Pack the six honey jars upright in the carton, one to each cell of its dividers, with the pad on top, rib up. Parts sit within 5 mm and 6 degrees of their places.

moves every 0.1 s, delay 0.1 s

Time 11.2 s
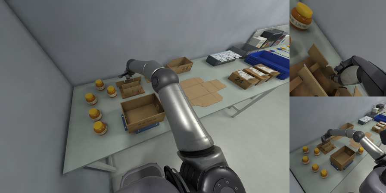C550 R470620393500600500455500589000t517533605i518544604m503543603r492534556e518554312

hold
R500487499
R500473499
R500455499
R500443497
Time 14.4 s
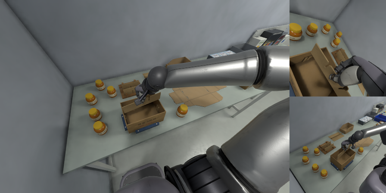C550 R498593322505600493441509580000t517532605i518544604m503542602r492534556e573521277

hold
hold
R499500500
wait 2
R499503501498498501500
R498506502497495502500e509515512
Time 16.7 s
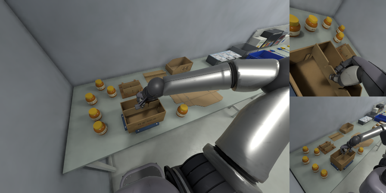C550 R497607324502599486446513583000t517532605i518544604m503542602r492534556e575531288

R499520499
R499522499
R499523499
R499522500
R499520500
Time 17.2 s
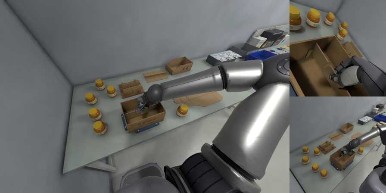C550 R497615324502599486446513583000t517532605i518544604m503542602r492534556e572532291

R499517499
R499511499
R499506499
hold
hold
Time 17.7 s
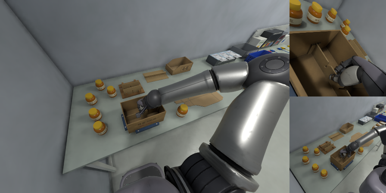C550 R497621324501599486446513583000t517532605i518544604m503542602r492534556e570534295

hold
Rt499501500i500498499m500501500
Rt499500500i500499500m500500501
Rt500499500i500502500m500501500
Rt500498499i500503500m500503500
Rt500497500i500505500m499504500
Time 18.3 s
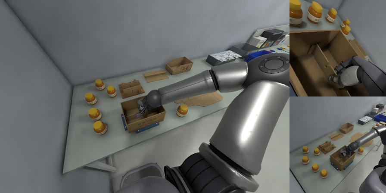C550 R497622324502599486446513583001t516530605i518545604m503542602r492534556e570534295

Rt499494500i500506501m500507501
Rt498495500i501505501m501507502
Rt497497500i502504501m501506502
Rm502504502
hold
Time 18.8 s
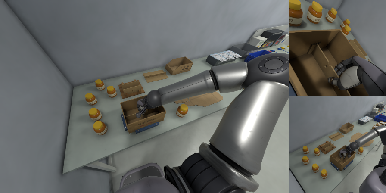C550 R497622324502599486446513583014t514525605i519552605m504551604r492534556e570534295

R500492499m501502501
R500480500i500501500
R499463500e511490483
R499447500e515489477
R494442508501501500500t499500500e510489481
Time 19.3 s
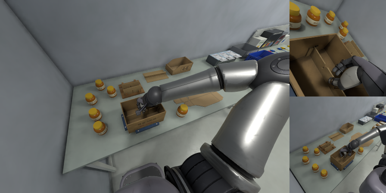C550 R497615324502599486446513583016t513525605i520553605m505554605r492534556e572532292

R487448523502501500500
R478464539503502500500
R471480553505503500500
R467492560505503501500e458499527
R466498563506503501500e455505530
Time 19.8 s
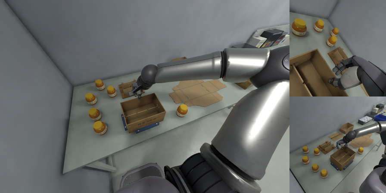C550 R489598339501600490449509585016t513525605i520553605m505554605r492534556e565527292

R466500563506503501500e455510530
R466502563507504501500e453514529
R468509558507504500500e455518527
R473522549506504500500
R481532535504503500500
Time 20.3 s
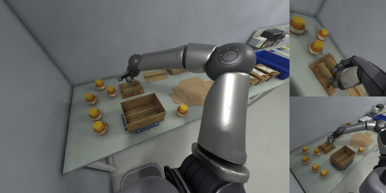C550 R477599362500600497452503588016t513525605i520554605m505554605r492534556e550531302

R489537520
R495531509502502500500
R498519502
hold
hold
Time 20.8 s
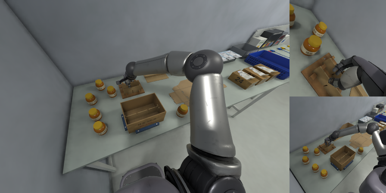C550 R473611369500600500455500589016t513525605i520554605m505554605r492534556e540537307

hold
R500500499
R500501499
R500509498
R500518496
R500523496
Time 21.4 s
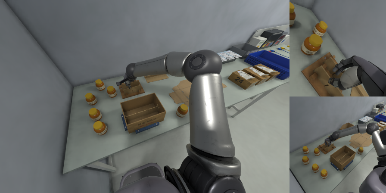C550 R473613369500600500455500589016t513525605i520554605m505554605r492534556e540538307

R499523497
R499516498
R499509499
hold
hold
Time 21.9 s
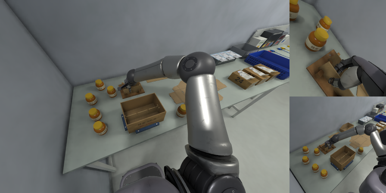C550 R473620368500600500455500589016t513525605i520554605m505554605r492534556e537539308

R500499499
hold
hold
hold
R500498498
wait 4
Rt500505500i499498500m499496499
hold
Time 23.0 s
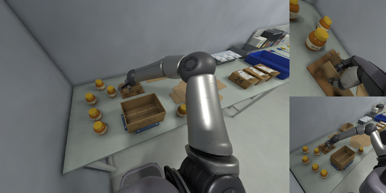C550 R474620368500600500455500589016t513525605i520554605m505554605r492534556e537539308

Rt500506499i499498500
Rt501507499i499498500m499497499
Ri499498500m499497499
Ri500498500m499497500
Ri500497500m500497500
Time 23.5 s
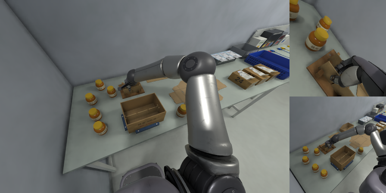C550 R474620368500600500455500589003t513534604i518550605m503548604r492534556e537539308

Ri500497499m500497499
Ri500496499m501496498
Rt499502499i500496499m501495498
Rt499503499
Rt499505498i499497499m500496498
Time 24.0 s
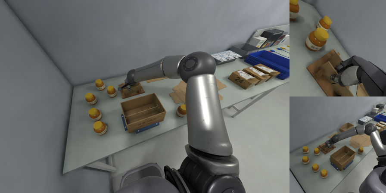C550 R474620368500600500455500589000t513533604i518547605m504545603r492534556e537539308

Rt499506498i499496499m500495497
Rt499508498
R500492499
R500480499e509496498
R499462499e514491494
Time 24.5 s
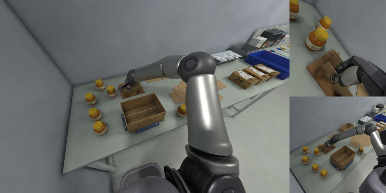C550 R474620368500600500455500589000t513533605i517546605m504544603r492534556e537539308

R499446499
R501437495500497500500
R503438488499491500500
R505449480499484500500
R507465474499479500500
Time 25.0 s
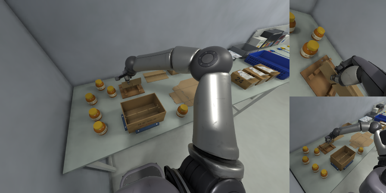C550 R474600367500600500453500588000t513533605i517546605m504544603r492534556e544534305

R508480471499477499500
R509491470499476499500e534510498
R509497470499475499500
R509500470499475499500
R509500470499475499500
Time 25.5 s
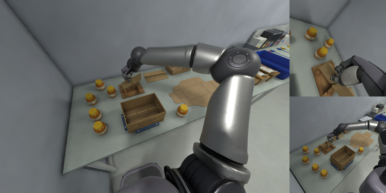C550 R477592356501600499428501569000t513533605i517546605m504544603r492534556e557535303

R509500469499475498500
R509500469499475498500
R509501469499475498500
R509501470499476499500
R508500470499476499500
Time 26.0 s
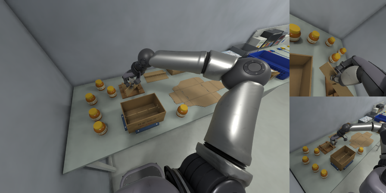C550 R482592344504600499409504540000t513533605i517546605m504544603r492534556e567540302

R508500470500476499500
R508500469500475498500
R509500469500475498500
R509500469500475498500e511512499
R509500469500475498500
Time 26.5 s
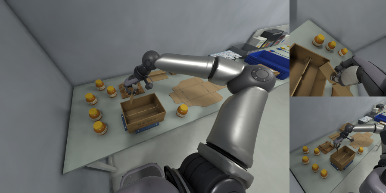C550 R485592332506600500400506507000t513533605i517546605m504544603r492534556e573545301

R509500470500475499500
R509501470499476498500
R509500470500476499500
R508500472500478498500
R506500476500481499500
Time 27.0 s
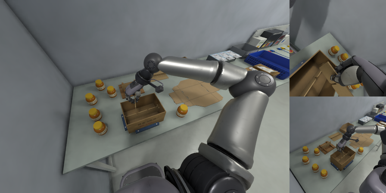C550 R490593320507600503404508473000t513533605i517546605m504544603r492534556e576548300

R504500483500487499500
hold
hold
hold
hold
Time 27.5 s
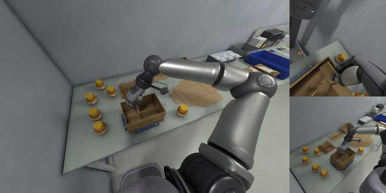C550 R492593314507600504411509456000t513533605i517546605m504544603r492534556e577549300

hold
hold
R499500500
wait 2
R499506500497498498500
R499512500495496497500
R499521500494496497500
R499528500
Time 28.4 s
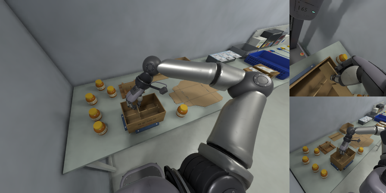C550 R492595314509600501412509454000t513533605i517546605m504544603r492534556e576549301

R499532500498499499500
R499531500
R499525499
R499520499
R499517499e500509503
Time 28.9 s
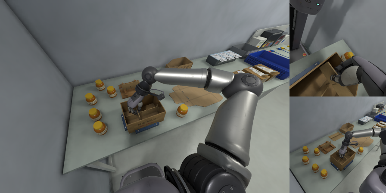C550 R492607314511599499413509452000t513533605i517546605m504544603r492534556e574552303

R500518499
R499520499
R499521500
R499522499
R499520499
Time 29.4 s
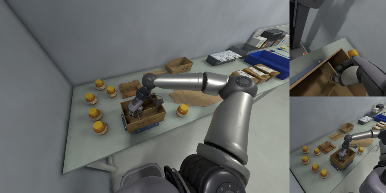C550 R491615314511599499413509452000t513533605i517546605m504544603r492534556e574555304

R500518499
R500516499
R500511500
hold
hold
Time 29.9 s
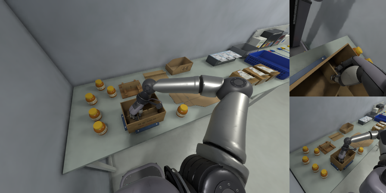C550 R492621314511599499413509452000t513533605i517546605m504544603r492534556e574558306

hold
Rt499501500i500498500m500499500
R499498499t501500500i500500501m500500501
R499487499t500499500i500502500m500502500
R499473499t500498500i500503500m500503500
R499454500t500497499i500504499m500504499
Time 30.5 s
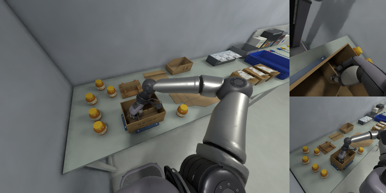C550 R492620314511599499413509452002t513532605i518547605m504545603r492534556e574557305

R498442503500502500500t500493500i500506500m500506501e502484493
R495444513500508501500i501504500
R491455524500515501500t500496500i502503500m501504502
R488473534500520502500m501503501
R486487539501523502500m501502501
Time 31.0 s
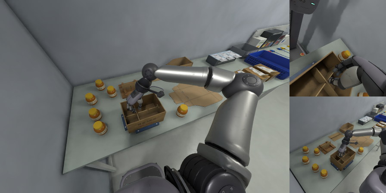C550 R490601318510600498410508458014t513525605i518552605m504551604r492534556e574552303

R485496541501524502500
R485499542501525501500
R485499542501525501500
R485499542502525502500
R486499541502525502500e484495506
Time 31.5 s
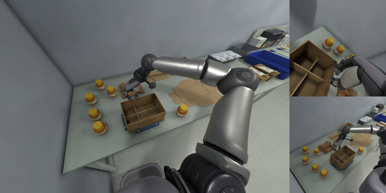C550 R485598334507600496401506490015t513525605i520553605m505553605r492534556e569548305

R486499541502525502500e483496506
R486500541502525501500e481496507
R485500541502525501500
R485500541502525501500
R485499541502525501500
